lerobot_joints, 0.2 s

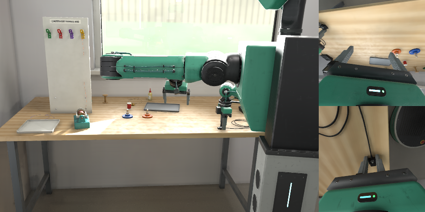R joints 63 -3 -85 79 -118 90 159, 510 154 795, 1 0 -100, -98 -20 -1, 23. L joints 14 88 -25 132 63 -63 44, 469 412 936, 44 -3 -90, 7 100 0, 110. Torso joints 628. Base. Camera -1074 328 1375, 95 11 -29, 12 -99 2
{"right_j1.pos": 63.4, "right_j2.pos": -2.6, "right_j3.pos": -85.3, "right_j4.pos": 79.3, "right_j5.pos": -118.1, "right_j6.pos": 90.0, "right_j7.pos": 159.2, "right_grip.pos": 21, "left_j1.pos": 14.5, "left_j2.pos": 88.4, "left_j3.pos": -25.3, "left_j4.pos": 131.7, "left_j5.pos": 63.4, "left_j6.pos": -63.4, "left_j7.pos": 44.0, "left_grip.pos": 100, "t1.pos": 628.0, "forward.pos": 0.0, "left.pos": 0.0, "turn_left.pos": 0.0}

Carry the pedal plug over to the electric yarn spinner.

{"right_j1.pos": 63.8, "right_j2.pos": -2.7, "right_j3.pos": -85.0, "right_j4.pos": 79.2, "right_j5.pos": -117.7, "right_j6.pos": 90.4, "right_j7.pos": 159.1, "right_grip.pos": 0, "left_j1.pos": 14.5, "left_j2.pos": 88.5, "left_j3.pos": -25.3, "left_j4.pos": 131.7, "left_j5.pos": 63.4, "left_j6.pos": -63.4, "left_j7.pos": 44.0, "left_grip.pos": 100, "t1.pos": 628.0, "forward.pos": 0.0, "left.pos": 0.0, "turn_left.pos": 0.0}
